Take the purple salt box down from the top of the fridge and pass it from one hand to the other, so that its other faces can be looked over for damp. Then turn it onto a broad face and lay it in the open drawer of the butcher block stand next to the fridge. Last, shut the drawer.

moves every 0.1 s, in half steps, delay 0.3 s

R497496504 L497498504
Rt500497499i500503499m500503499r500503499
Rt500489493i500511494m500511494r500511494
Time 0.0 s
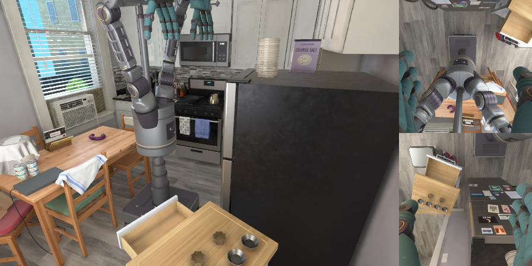C524 R450491553500600500537500593202t500381732i537616735m500616735r463616735e368459605 L502492630500600500463500407201t500620732i537383734m500383734r463383734e456457717

R499498506t500477485i500519489m500519489r500519489 L499496506
Rt500475480i500526483m500526483r500526483
Rt500479483i500519488m500519488r500519488
Ri500513491m500513491r500513491
hold
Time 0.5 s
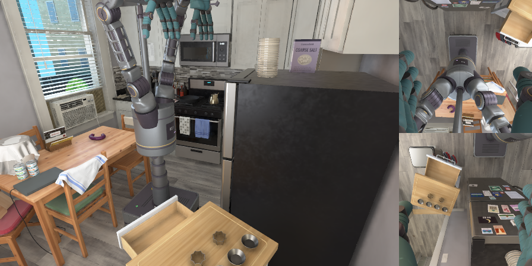C524 R450492553500600501537500593202t500367723i537631727m500631727r463631727e368459605 L502492629500600500463500407201t500620732i537383734m500383734r463383734e456457717

hold
L499498504t500499500i500501500m500501500r500501500
R502502500 L509498506499500496500t500494500i500506500m500506500r500506500
R507510495 L525500509498500491500t500488500i500512500m500512500r500512500
R515522489 L547504511493500486500t500489500i500512500m500512500r500512500
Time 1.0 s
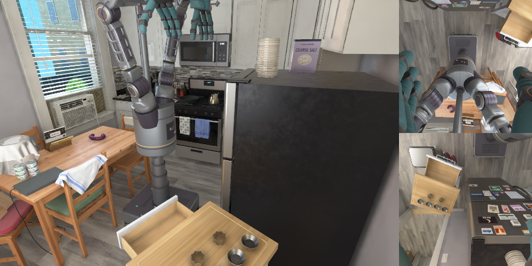C524 R450492553500600500537500593202t500350709i537648715m500648715r463648715e368459605 L502492630500600500463500407201t500620732i537383734m500383734r463383734e456457717

R522532482 L569508512492498480500t500491500i500511500m500511500r500511500
R529542475 L591510516489498473500t500493500i500511500m500511500r500511500
R535550470 L603512515488498469500t500494500i500511500m500511500r500511500
R535552468500500498500 L607514515486498467500t500494500i500511500m500511500r500511500
R535552470 L607514515487498465500t500493500i500511500m500511500r500511500
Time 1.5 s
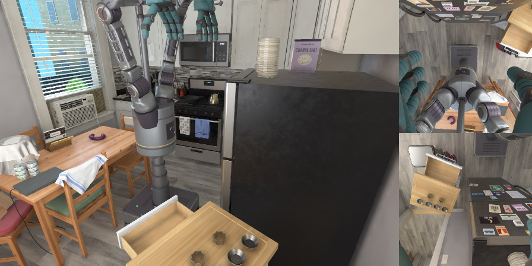C524 R454497550500600501537499593202t500350709i537648715m500648715r463648715e369459603 L514493631510599497464501407177t500605732i537400735m500400735r463400735e456457720

R533552470 L607512517487496465500t500491500i500511500m500511500r500511500
R533552470 L607512517486496467500t500491499i500511500m500511500r500511500
R535552468 L609514518486498469500t500491499i500504500m500504500r500504500
R535552466 L611514518488498469500t500491499i500504500m500504500r500504500
R535552468499502496500 L611516518488498469500t500490500i500504500m500504500r500504500
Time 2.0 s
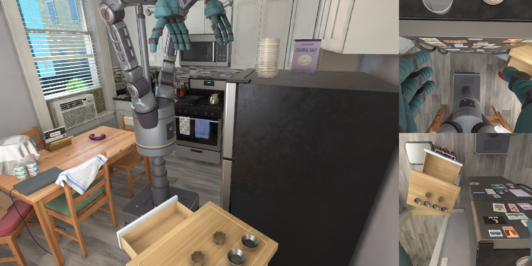C524 R464513540499600502537498593202t500350709i537648715m500648715r463648715e376460598 L545498634539591487466501406145t500593733i537419735m500419735r463419735e454457733

R535550468 L609516516488498469500t500501500i500501500m500501500r500501500
R535550468 L607514517488498469500t500496501i500504500m500504500r500504500
R535550468 L607514517488498469500t500498500i500501500m500501500r500501500
R535552468 L609516516487500471500t500493500
R535552468 L611516516487500473500i500502500m500502500r500502500
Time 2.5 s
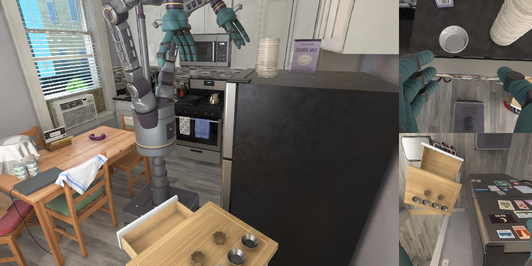C524 R473526532500600503538498593202t500350709i537648715m500648715r463648715e382461593 L572502637557580482467502405133t500585732i537423735m500423735r463423735e455457739

R535552468 L611516516489498475500t500489500i500505500m500505500r500505500
R535552468 L609514514491498476500t500499500i500501500m500501500r500501500
R533552468 L609516514491498476500t500500499i500498500m500498500r500498500
R533550468499500496500 L607514513491500476500t500502500
R530544471 L597514515492500478500
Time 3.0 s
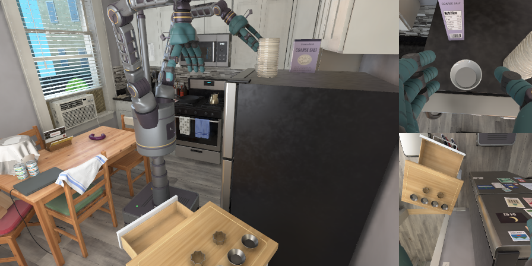C524 R483542522500600502538498593202t500350709i537648715m500648715r463648715e392464585 L604507640574563476469501405120t500576732i537428735m500428735r463428735e459458739

R527538477 L583508513491500482500
R517526485 L559504512493498486500
R510514492 L539500510494498489500
L515498507
hold
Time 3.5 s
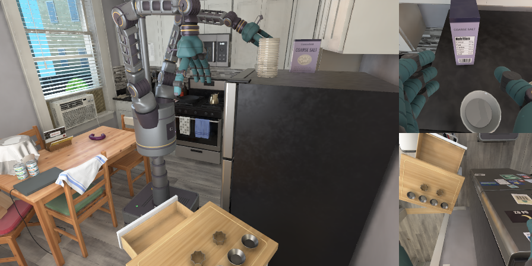C524 R491554514501600503538497593202t500350709i537648715m500648715r463648715e400467579 L628510642582550473469500405124t500578732i537425735m500425735r463425735e466460733

R497496504
hold
R499498504
hold
R499494506 L501496506
